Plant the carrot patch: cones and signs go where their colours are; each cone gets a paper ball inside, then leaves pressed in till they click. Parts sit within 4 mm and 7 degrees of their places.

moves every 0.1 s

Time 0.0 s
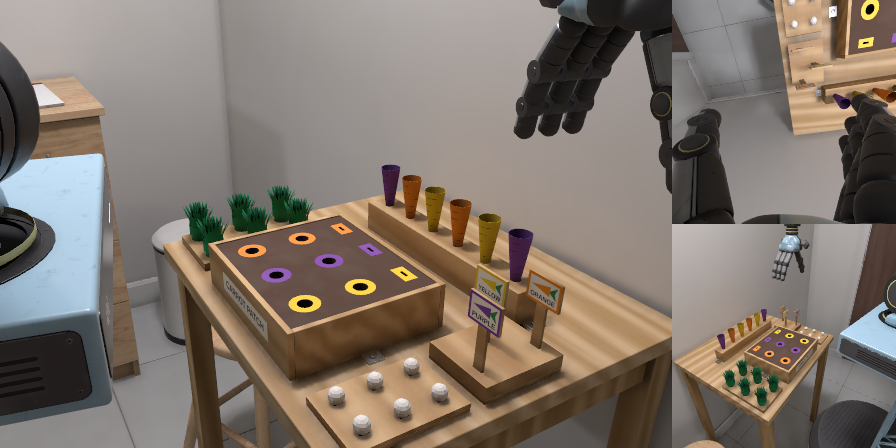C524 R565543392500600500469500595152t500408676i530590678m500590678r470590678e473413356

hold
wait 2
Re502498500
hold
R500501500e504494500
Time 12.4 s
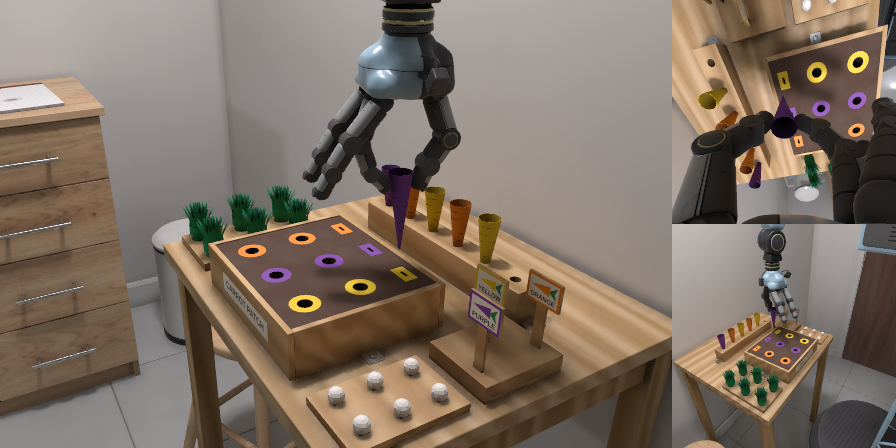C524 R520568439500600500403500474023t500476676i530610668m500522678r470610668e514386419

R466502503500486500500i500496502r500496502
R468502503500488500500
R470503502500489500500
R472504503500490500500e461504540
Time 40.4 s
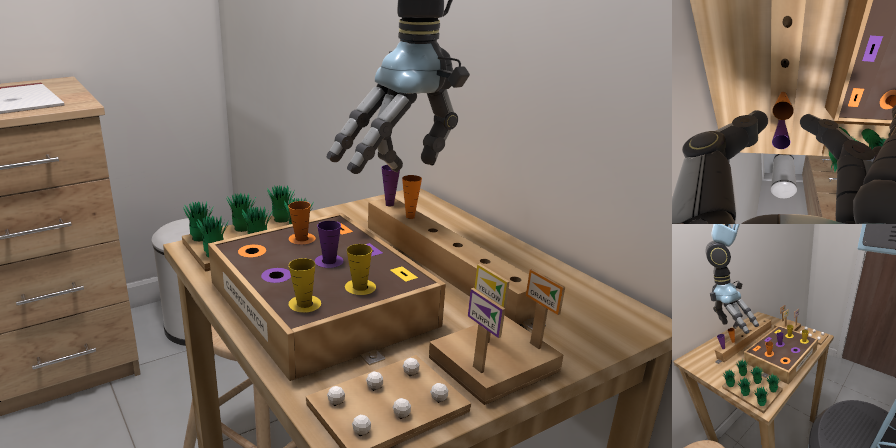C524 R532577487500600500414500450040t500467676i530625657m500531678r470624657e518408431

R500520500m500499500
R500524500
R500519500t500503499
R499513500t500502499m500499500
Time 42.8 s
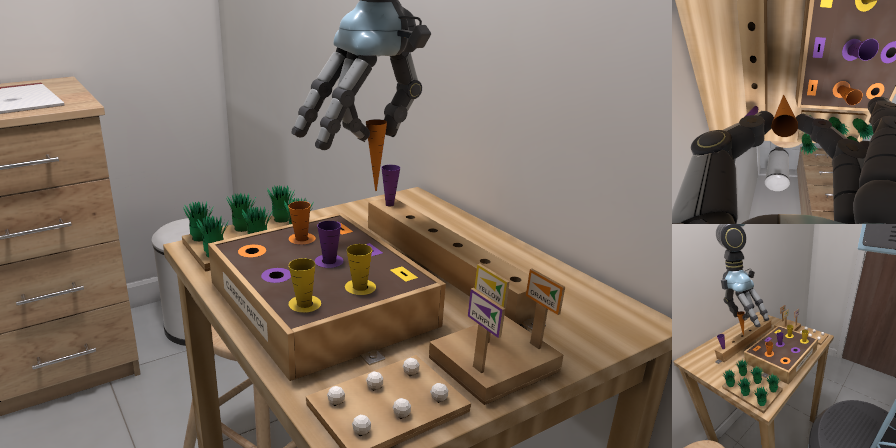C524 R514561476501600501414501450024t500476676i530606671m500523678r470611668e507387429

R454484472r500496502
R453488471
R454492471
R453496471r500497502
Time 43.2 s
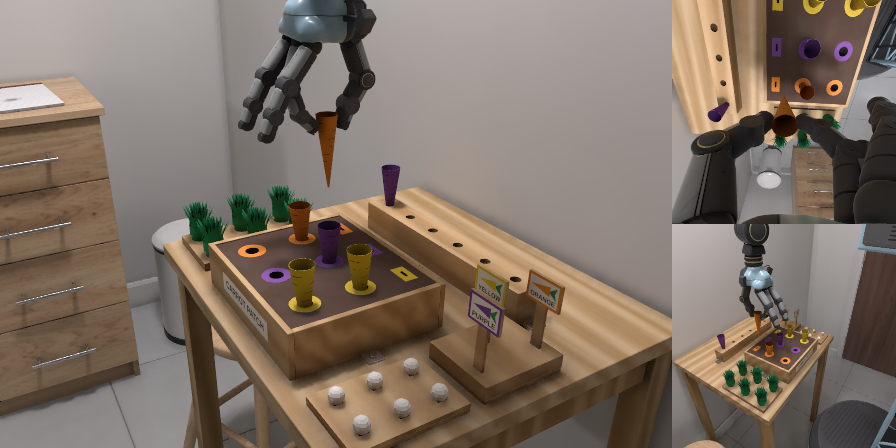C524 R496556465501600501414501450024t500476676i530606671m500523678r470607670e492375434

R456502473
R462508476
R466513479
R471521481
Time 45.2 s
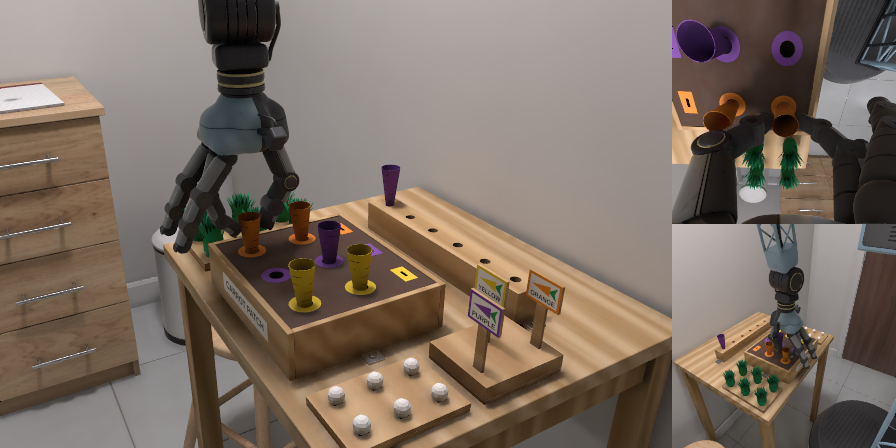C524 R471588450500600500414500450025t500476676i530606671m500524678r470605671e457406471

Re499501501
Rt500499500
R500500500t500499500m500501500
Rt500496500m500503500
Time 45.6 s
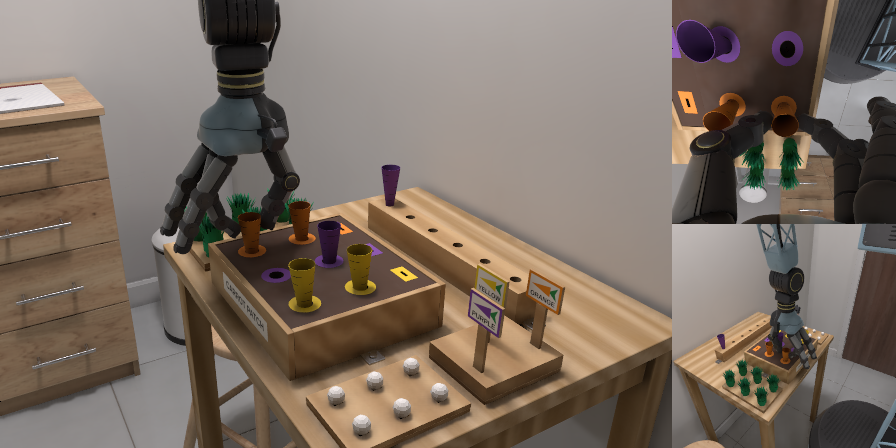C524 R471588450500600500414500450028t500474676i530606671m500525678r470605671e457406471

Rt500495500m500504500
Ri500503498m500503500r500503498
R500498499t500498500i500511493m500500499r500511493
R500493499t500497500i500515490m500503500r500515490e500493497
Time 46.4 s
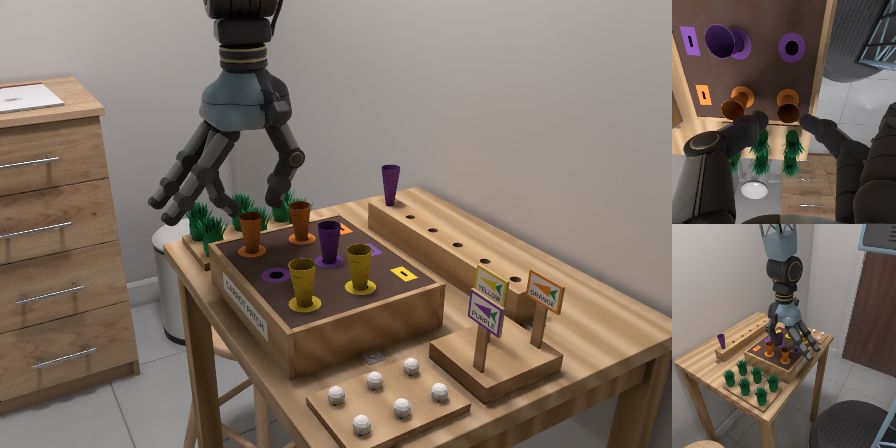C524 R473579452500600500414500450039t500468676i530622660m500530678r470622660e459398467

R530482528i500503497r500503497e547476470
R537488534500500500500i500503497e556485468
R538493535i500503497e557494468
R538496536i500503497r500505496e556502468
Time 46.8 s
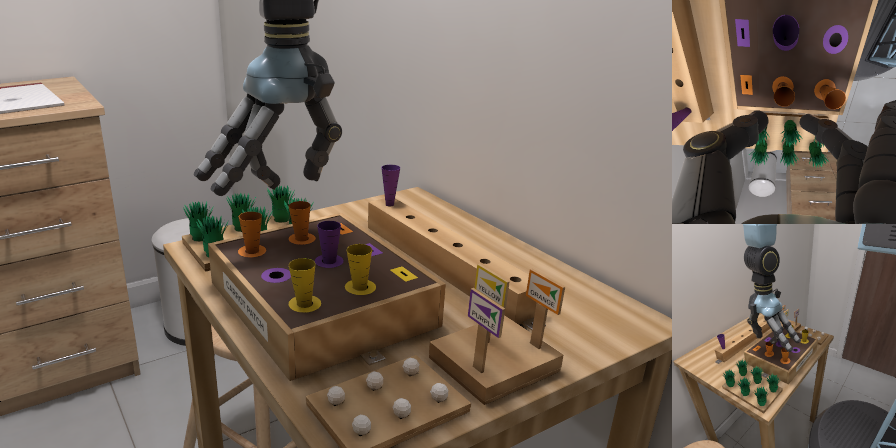C524 R487575466500600500414500449039t500468676i530619662m500530678r470622660e479391455

R540498538i500503497e554509469
R542501539i500503497r500503497
R543502539
R542503539i500503497
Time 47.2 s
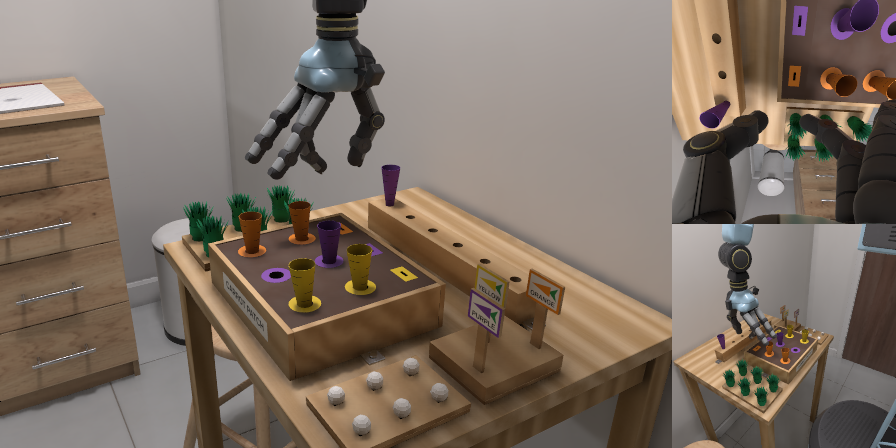C524 R504575481500600499414500449039t500468676i530617664m500530678r470625657e499396443

R541503539i500504497
R540504538
R538505536
R530504529i500505496
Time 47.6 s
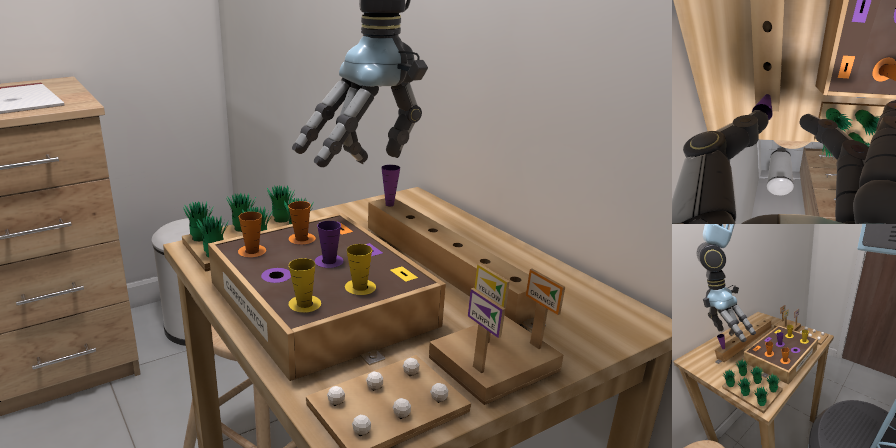C524 R520576496500600499414500449039t500468676i530620661m500530678r470625656e512407438

R521503520i500505496
R511501511i500504496
hold
Ri500503497
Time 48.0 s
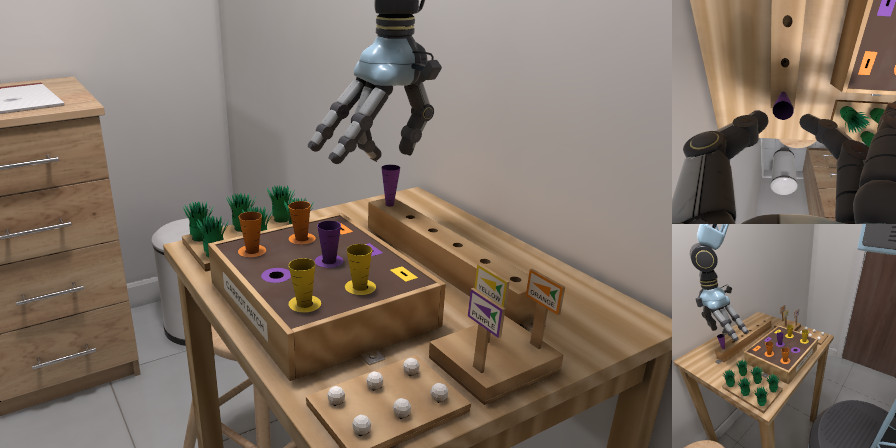C524 R524577500500600500414500449039t500468676i530621660m500530678r470625656e514412437

Ri500503497
hold
R500504500
R500513499
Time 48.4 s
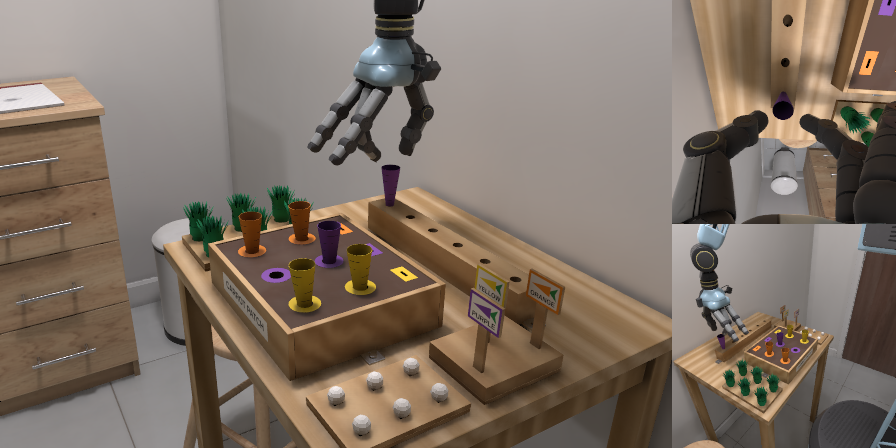C524 R524578500500600500414500449039t500468676i530621661m500530678r470625656e514412438

R500521499i500503497m500499500
R500522499
R500518499t500502499i500504496m500497500
R500511500t500505499i500504497m500495499r500498502
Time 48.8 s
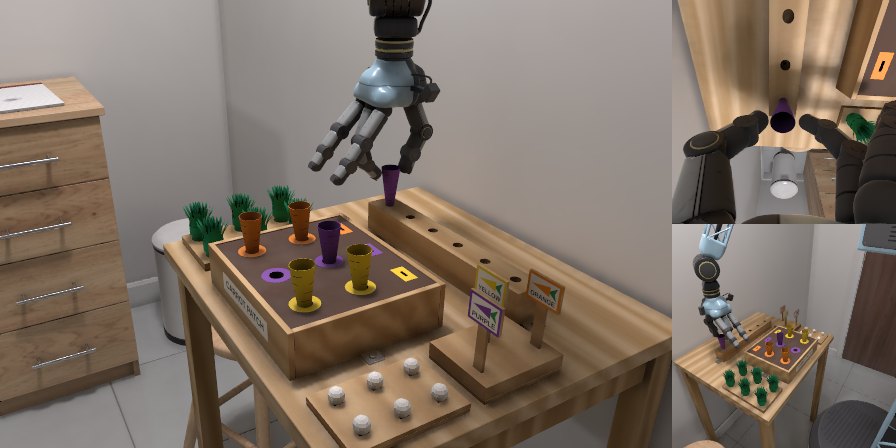C524 R524586500500600500414500449037t500468676i530619662m500529678r470625656e515419440

R499507500t500502500i500505495m500499500r500500501
R499504500t500504500m500497500
R500502500t500505500m500496500
R500501500t500505500
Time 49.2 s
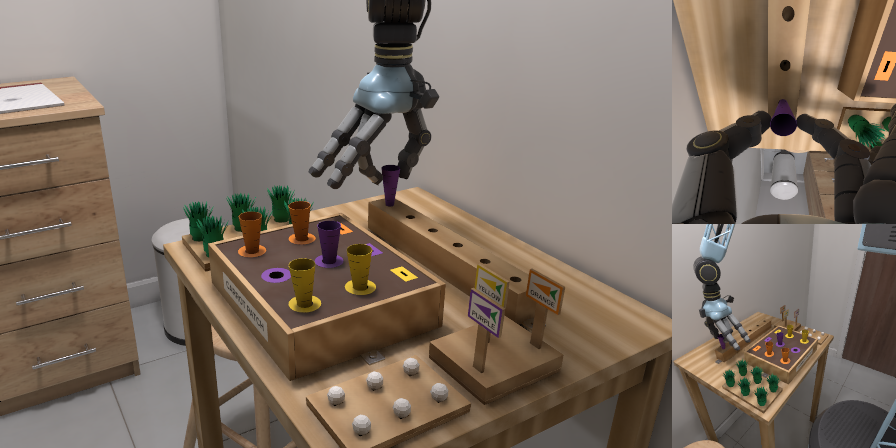C524 R524587500500600500414500449029t500473676i530624657m500525678r470624658e515421440

R500500500t500505500m500495500
Rt500505500m500496500
Rt500502499i500499501m500497499r500500499
Rt500502499i500496503m500496498r500498502
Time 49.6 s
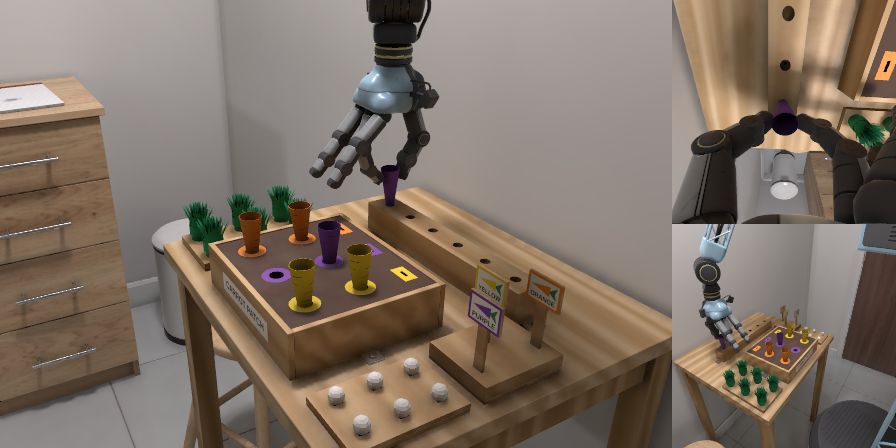C524 R524587500500600500414500449025t500476676i530624657m500523678r470622659e515421440

Rt500503499i500495504m500494498r500496503
R500499500t500504499i500495505r500497502
R500491500i500496504r500498502
R500480500i500494504
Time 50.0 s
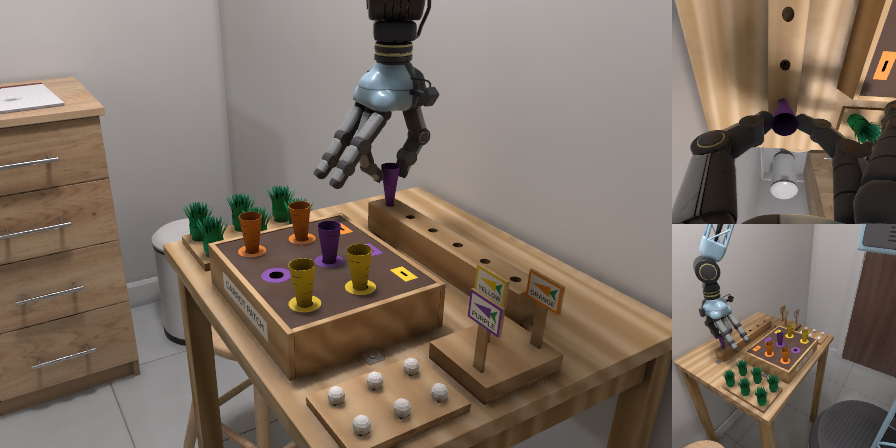C524 R524585500500600500414500449024t500476676i530619662m500523678r470614666e514420440

R499465497i500493505r500502498e496469492
R496455493i500493505m500494499
R489454482i500495504r500501499
R480462469t500504499i500494504m500493498r500502498
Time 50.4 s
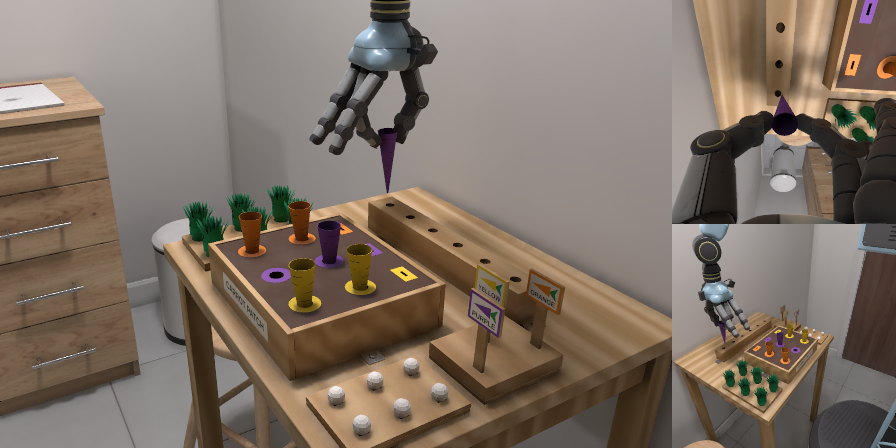C524 R521569496501600501414501449024t500476676i530611668m500523678r470612668e512405436

R474472458i500495503r500503498
R471479454
R470485452i500497502r500503498
R470489451
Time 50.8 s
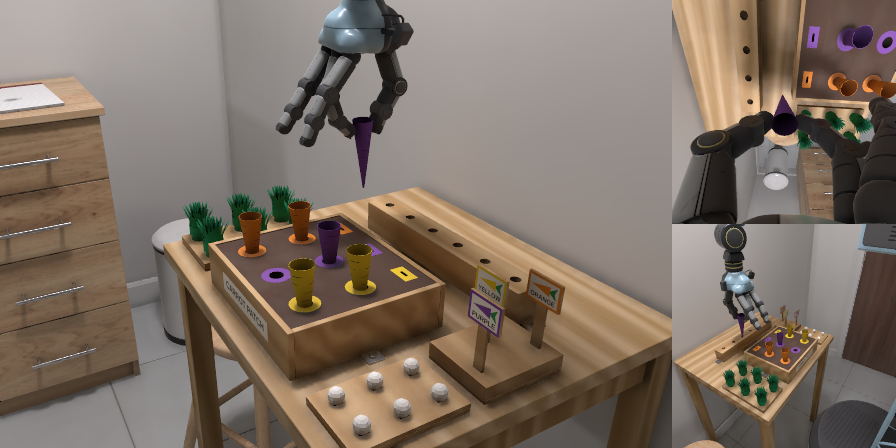C524 R510561477501600501414501450023t500476676i530607670m500522678r470614666e505388432

R470492451
R469495451
R469499451
R469502451
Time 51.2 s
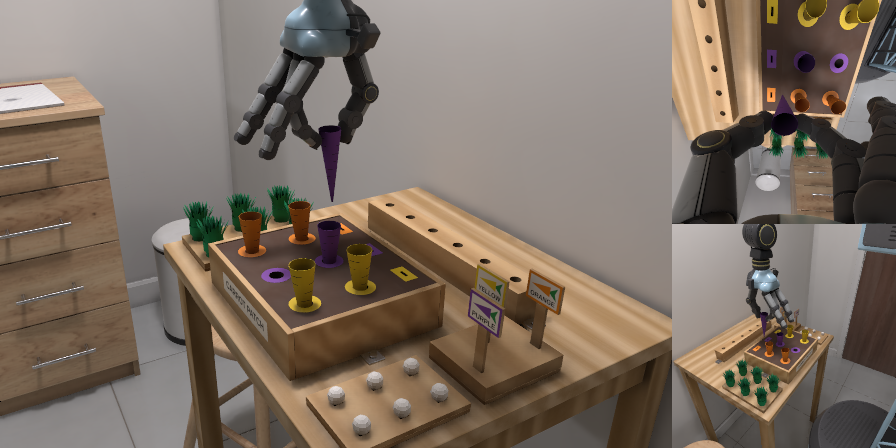C524 R497559457501600501414501449023t500476676i530606671m500522678r470614666e494378434

R470506453
R472508455e460503532
R474513458
R476519460
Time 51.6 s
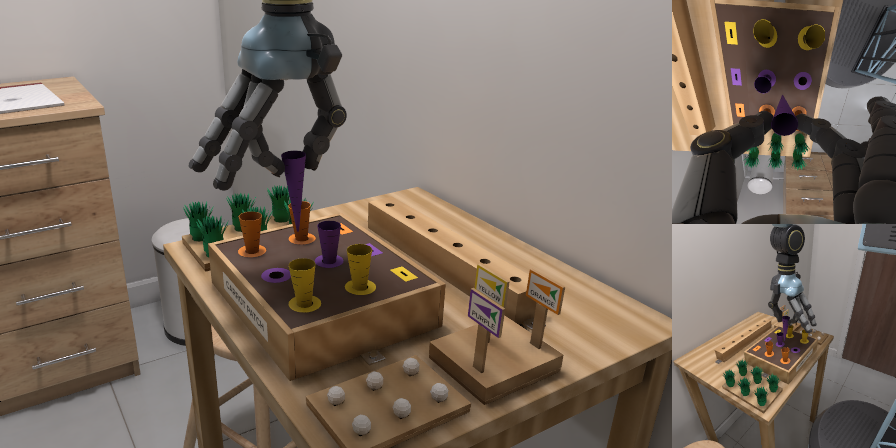C524 R486563440500600501414501450023t500476676i530605671m500522678r470614666e478379447

R480522467
R487520479
R494514489
hold
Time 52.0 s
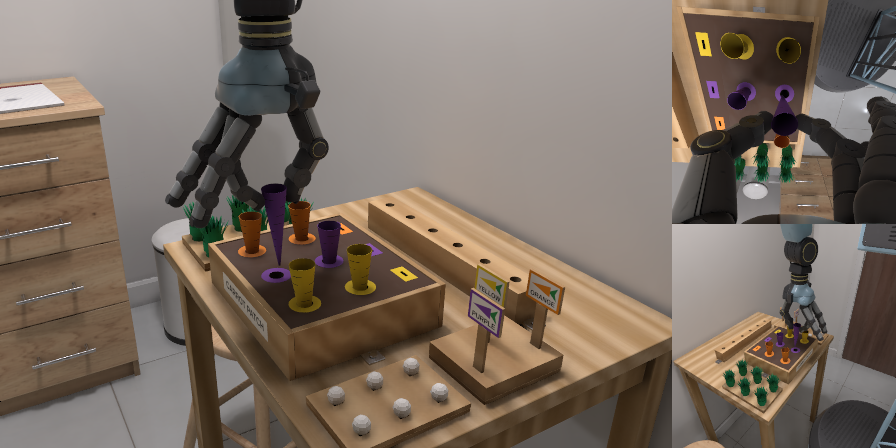C524 R481571432500600500414500450023t500476676i530605671m500522678r470614666e470389458

hold
hold
R500500500
R500502500
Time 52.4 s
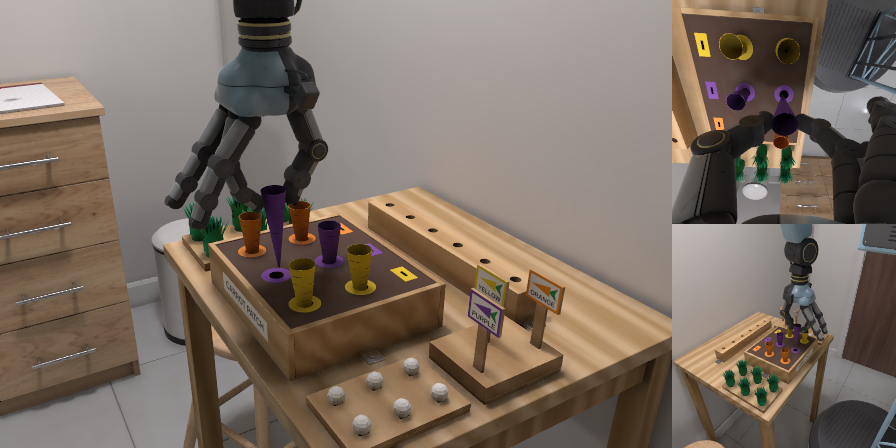C524 R481571432500600500414500449023t500476676i530605671m500522678r470614666e470390459

R498512500
R497523501
R497533501
R499536501
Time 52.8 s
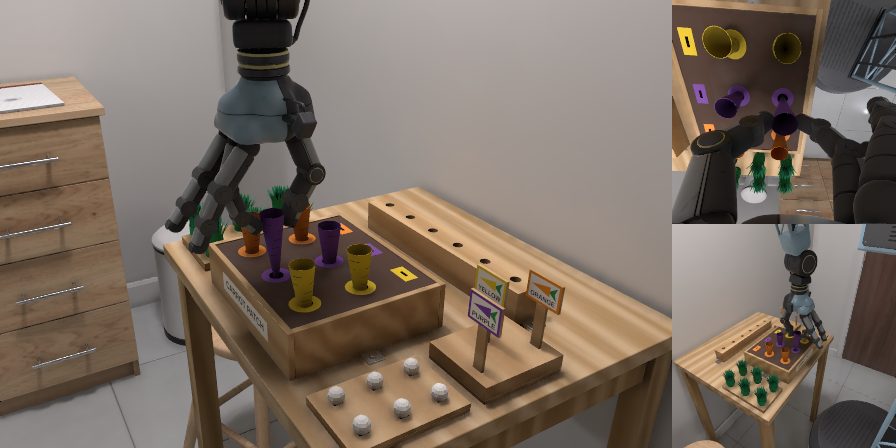C524 R480581432500600500414500449023t500476676i530605671m500522678r470614666e469399464

R500529500
R500518499t500503499m500495499
R500508499t500501500m500498500
Rt500499500m500501500
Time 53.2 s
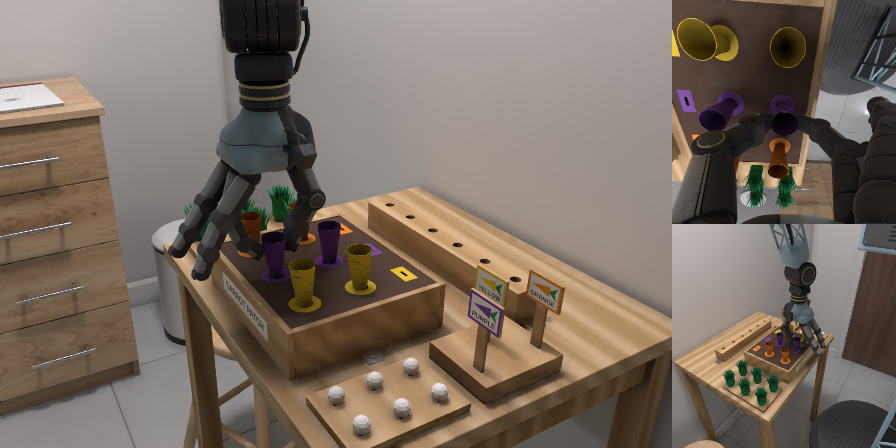C524 R480588432500600500414500450023t500476676i530605671m500522678r470614666e469410468

R500501500
Rt500499500m500502500
Rt500498500m500502500
Rt500496500m500504500
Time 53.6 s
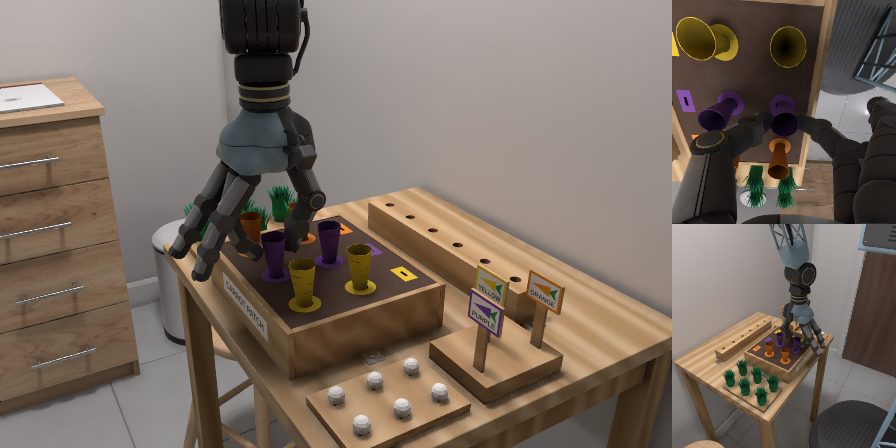C524 R480588432500600500414500450027t500474676i530605671m500524678r470614666e468410468

Rt500496500i500501499
Ri500510494m500503500r500506496
Rt500498500i500514490r500507495
Ri500514489
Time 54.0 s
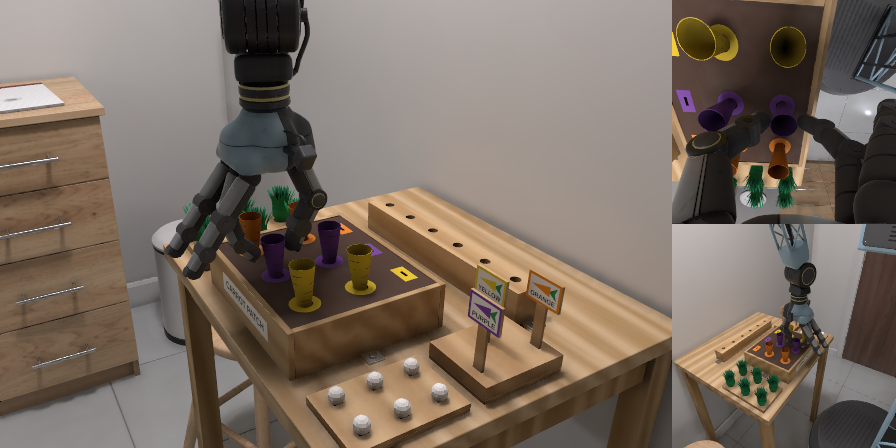C524 R480588432500600500414500450034t500471676i530616664m500527678r470618663e468410468

Ri500507494r500506495
R500496500t500497500m500503500r500506495
R500490500
R502482499i500505496
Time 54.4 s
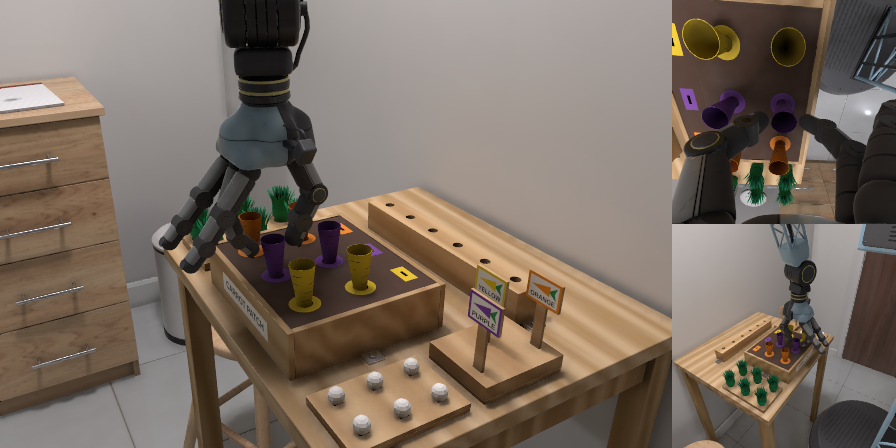C524 R480585433500600500414500450038t500468676i530618663m500530678r470624658e468408468

R505477498t500502500i500507494m500498500r500501499e509473485
R518476493t500506500i500507494m500494500
R535478488t500510500m500491500
R547484484499500501500t500507500m500489500
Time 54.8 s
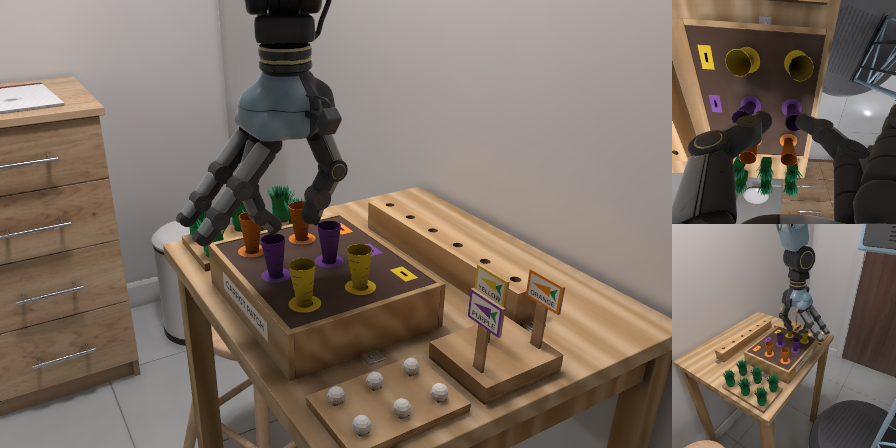C524 R489576429500600500414500449027t500474676i530624658m500524678r470623658e476397460

R551491482t500504499i500500499m500495499r500500499e548486464
R551496482499500502500t500502500i500500499m500499500r500501498e540495470
R551498482t500504500m500498500e534500475
R552500482t500502499i500501500m500496499r500504497e530503479
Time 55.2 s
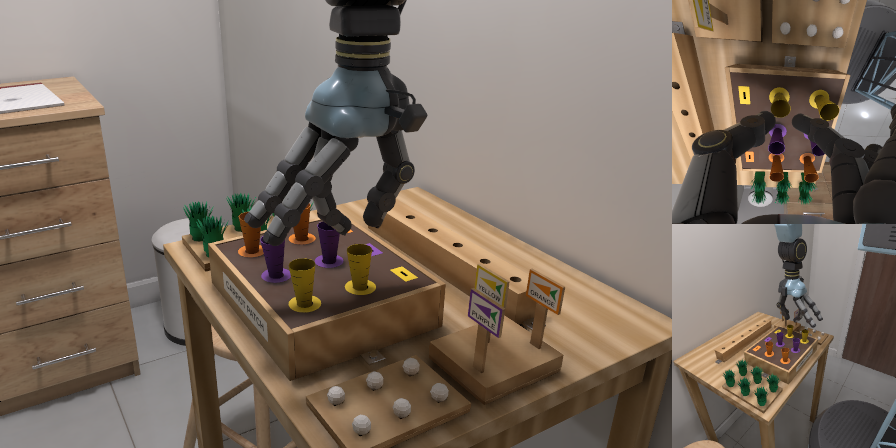C524 R510574422498600499414498449019t500478676i530624657m500520678r470620662e493393447

R552502481499501501500t500501500i500501500m500499500e524508485
R551503482e521510487
R551503483499500501500t500503499i500498502m500496499r500501499e519513490
R551504482t500501500i500499500m500499500r500501499
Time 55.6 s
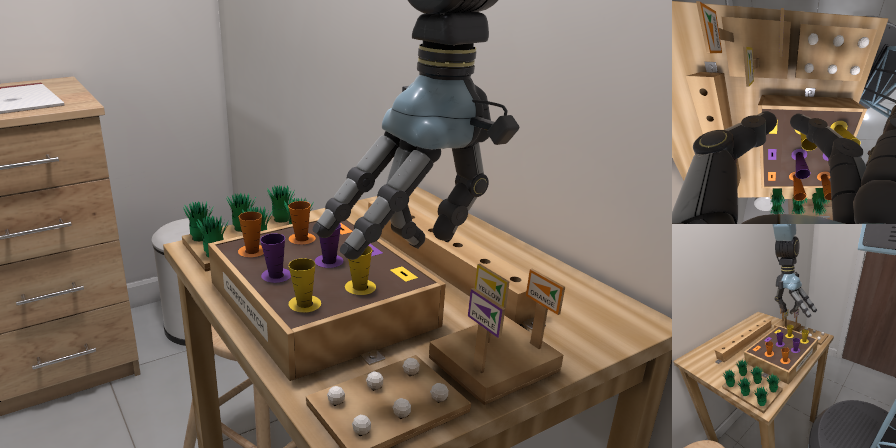C524 R531576415496600498413496450015t500479675i530624657m500517677r470624658e503397441

R549504483499500501500t500502499m500497499
R540504486t500504499i500498502m500494498r500497503
R529503490t500499500i500502499m500500501r500501499
R517502494t500502499i500498502m500497499r500498501
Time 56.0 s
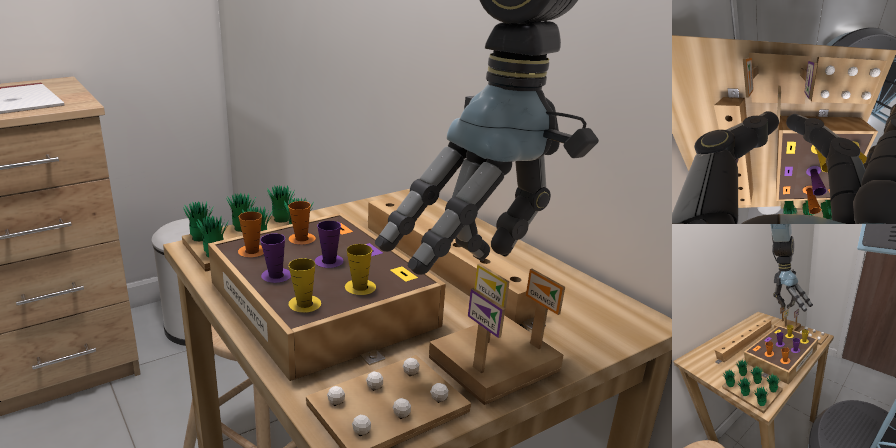C524 R546577410495600497413494450010t500481675i530624657m500514677r470623658e508404440

Rt500499501i500501499m500504502r500502498
hold
R500499500i500505496
hold
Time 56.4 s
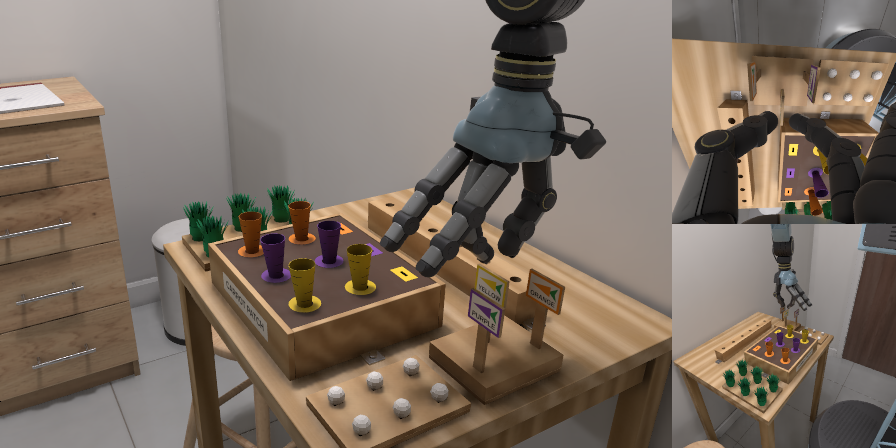C524 R547577409496600497413495450013t500480676i530624658m500517678r470625657e508404440

Ri500502498m500501500
hold
R499505501
R499513501
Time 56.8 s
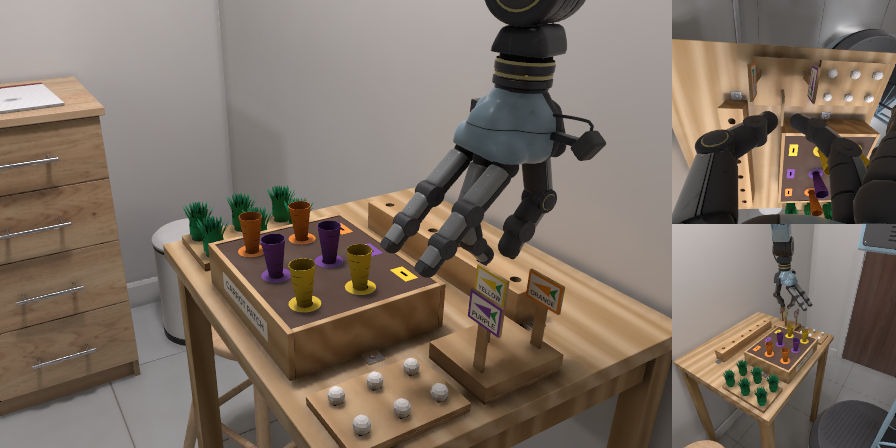C524 R547578409496600497413495450014t500480676i530625657m500517678r470625657e509405440

R500520501
R500523500
R500520499
R500515499m500499500
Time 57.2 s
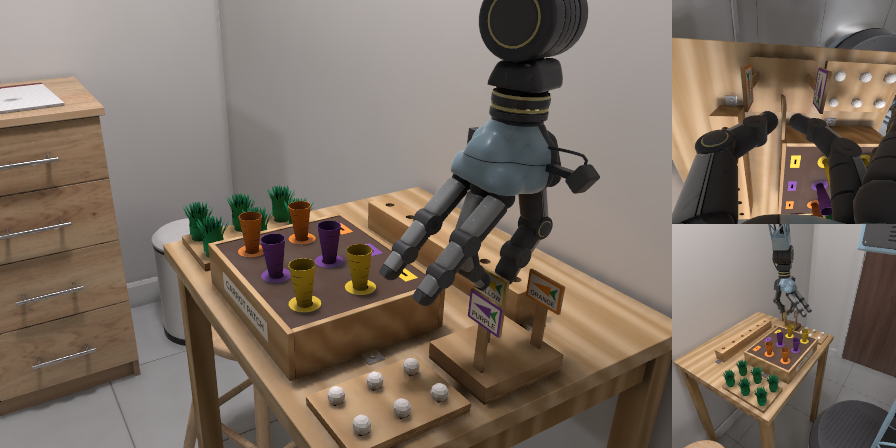C524 R547587410496600497413495450014t500480676i530625657m500517678r470625657e512412439

R500509500t500504500m500496500
R499505500t500505500m500495500
Rm500495500
Rt500505500m500495500
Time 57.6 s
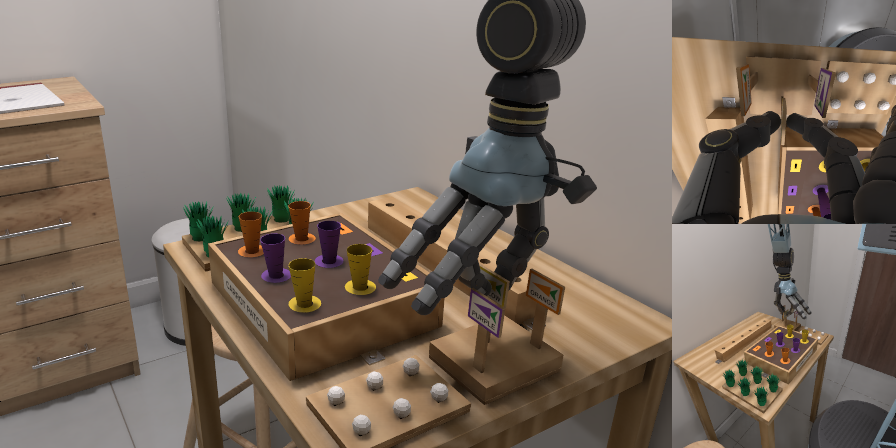C524 R547589410496600497413495450005t500484676i530625657m500513678r470625657e513414439

Rt500505500m500495500
Rt500505500m500495500
Rt500501500m500498499
Rt500503498i500497502m500492496r500497503
Rt500507496i500493506m500487493r500493506
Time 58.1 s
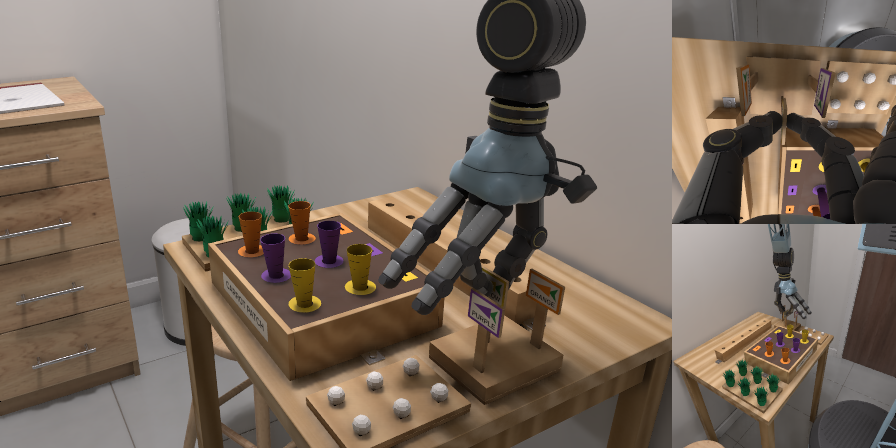C524 R547589410496600497413495450001t500486676i530624658m500511678r470625657e513414439

R500498500t500509496i500493506m500485493
R500490500t500509496i500492506r500493506
R499480501i500492506r500492506
R496469505i500492506r500492506
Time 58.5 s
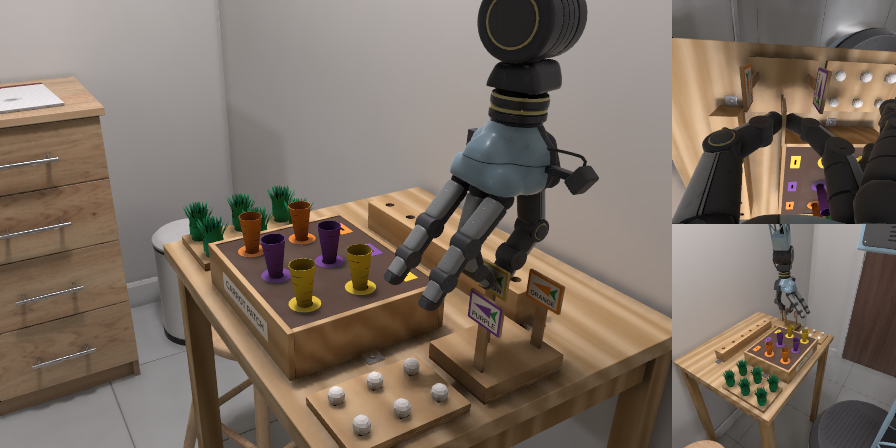C524 R547585410496600497413495450000t500487675i530615665m500509678r470617664e512410439

R490463511i500492505r500492506
R481465520i500492505r500492505
R473472527i500492505r500493504
R467481533500500501500i500492505r500497502
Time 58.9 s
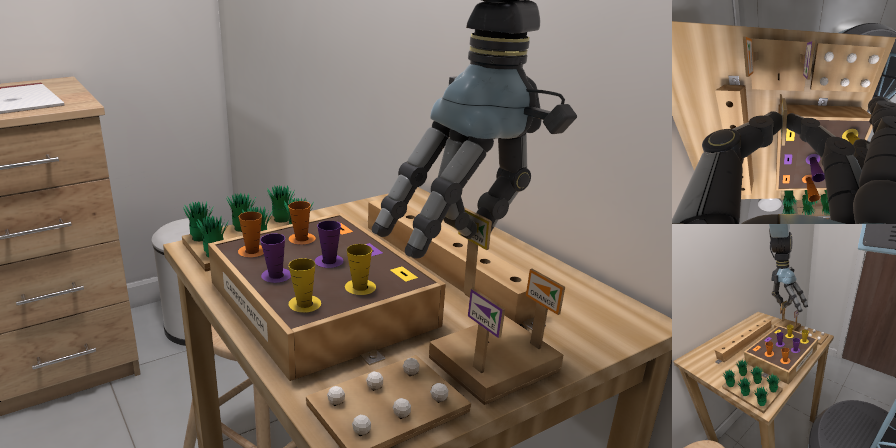C524 R540571417496600498413496450000t500487675i530606671m500509678r470606671e501398443

R465488534i500492504r500496502
R467496532i500495503r500495503
R471502528i500497501r500497502
R480507520i500497501r500497501
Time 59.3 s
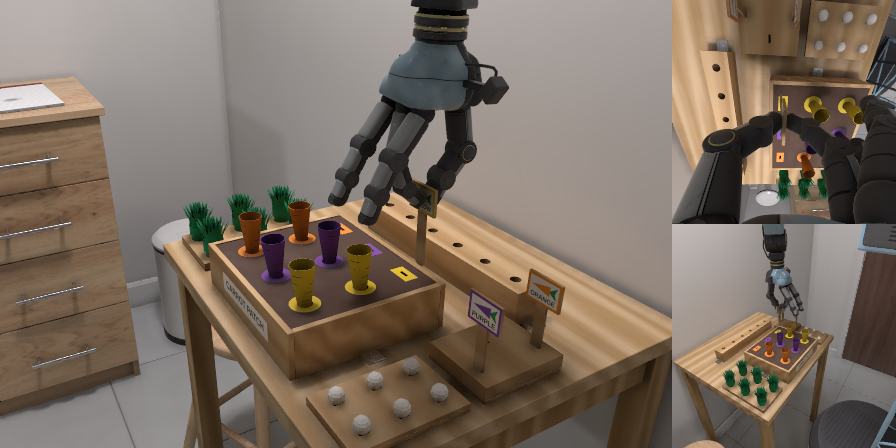C524 R527569429496600497413495450000t500487675i530599675m500509678r470602674e489394450

R488509512
R495507505i500497501r500499500
Rr500497501
Rr500496502
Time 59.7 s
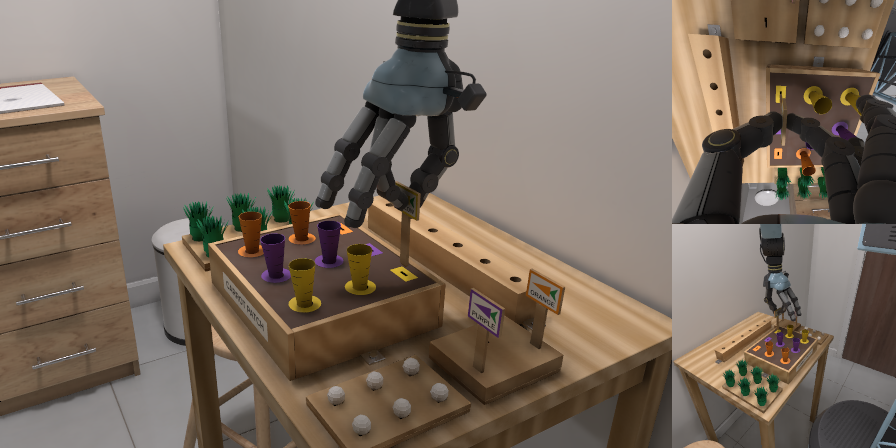C524 R523571433495600497413495450000t500487675i530595676m500509678r470600674e487395452

hold
Rr500496502
R500502499
R500505499
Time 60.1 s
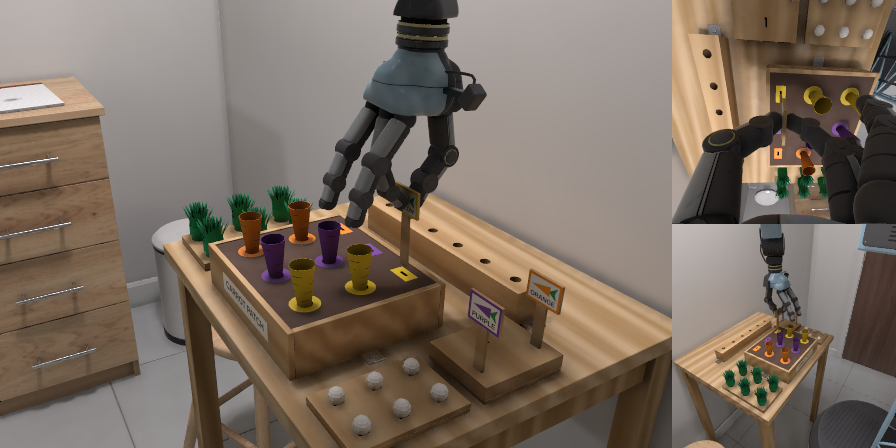C524 R523572433495600498413495450000t500487675i530595676m500509678r470595676e488395452

R500507499
R500507499
R500507499
R500508500
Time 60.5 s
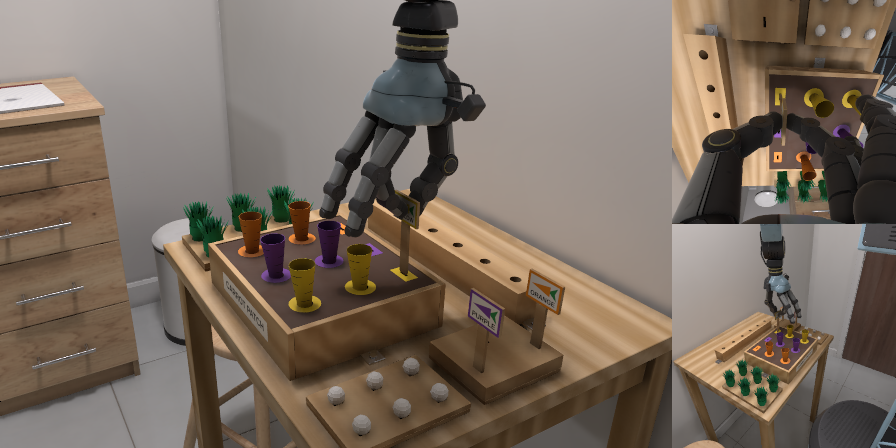C524 R523575432495600497413495450000t500487675i530595676m500509678r470595677e490398452

R500506500
R500503500
hold
hold
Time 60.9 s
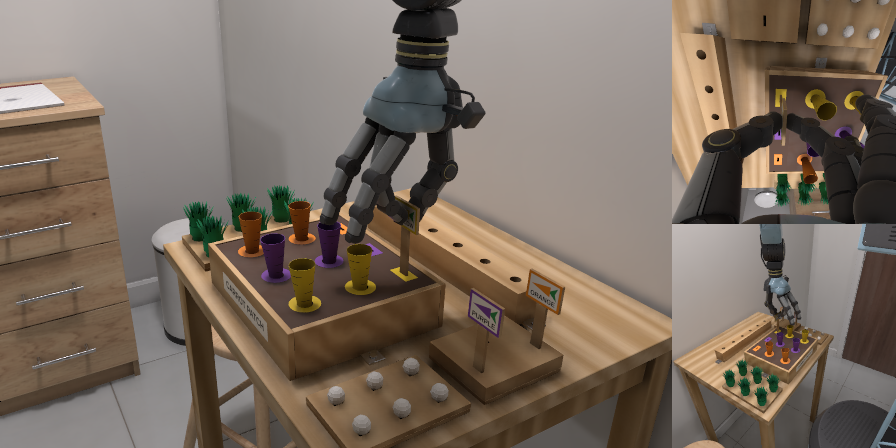C524 R523576433495600498413495450000t500487675i530595676m500509678r470595677e491399452

R500504500
R500508500
R500509499
R500507499t500506498m500489496
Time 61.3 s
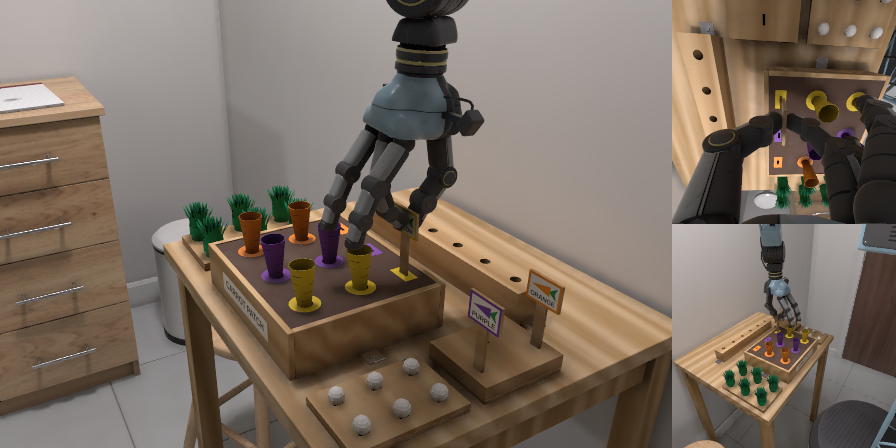C524 R523579432495600497413495450000t500487675i530595676m500509678r470595677e492401452

R500504500t500502499m500496499
Rt500499500m500501500
R500501500
Rt500499500
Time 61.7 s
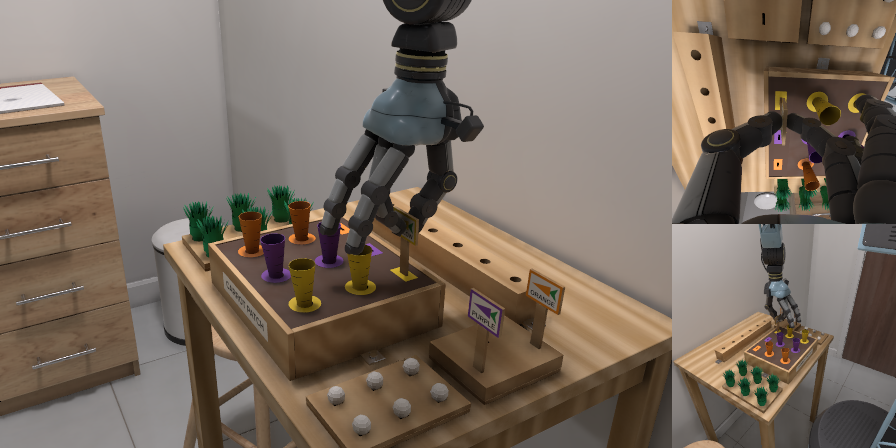C524 R523580432495600497413495450002t500486676i530595676m500511678r470595677e493402452

Rt500499500m500501500
Rt500497500m500503500
Rt500494500i500510495m500507500r500510495
Ri500519489m500506500r500517491
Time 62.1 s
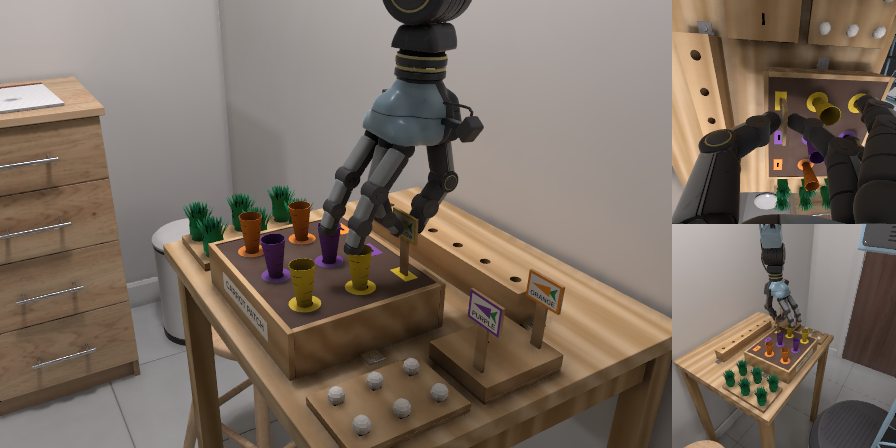C524 R523580432495600497413495450009t500483676i530599674m500515678r470599675e493402452

R500497500t500497500i500520488m500504500r500523486
R500488500i500519487r500519486
R502479497i500513490r500511492
R507475485r500508493
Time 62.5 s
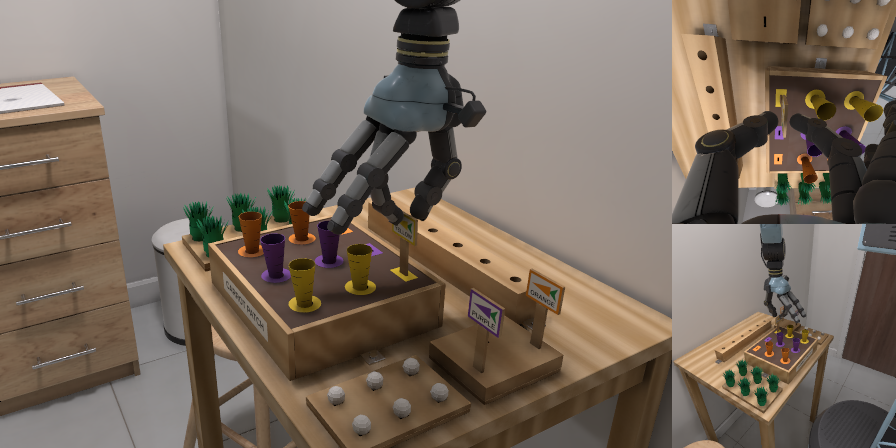C524 R524574432496600498414495450014t500480676i530620660m500518678r470621660e491399452

R513479471i500505496r500505496
R520490460i500503498
R523502454r500504496
R524509452r500502498e536510475
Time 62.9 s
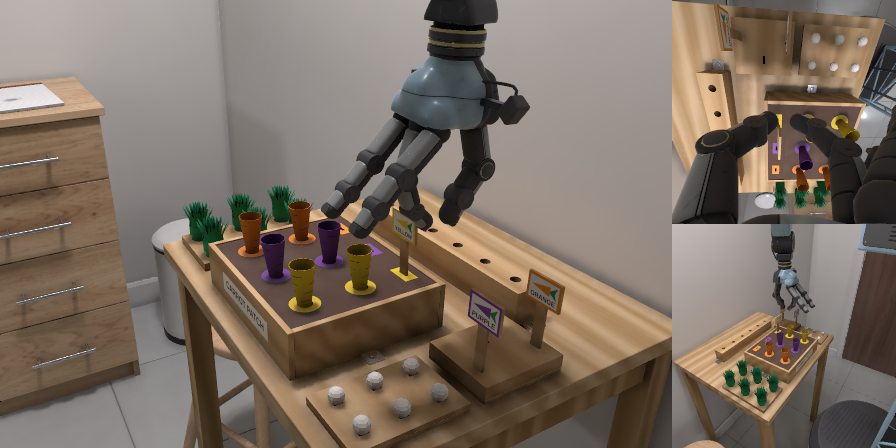C524 R532572416495600498413495450014t500480676i530625657m500518678r470623658e499395443

R524511453
R522512455r500503497
R519511460
R514509470
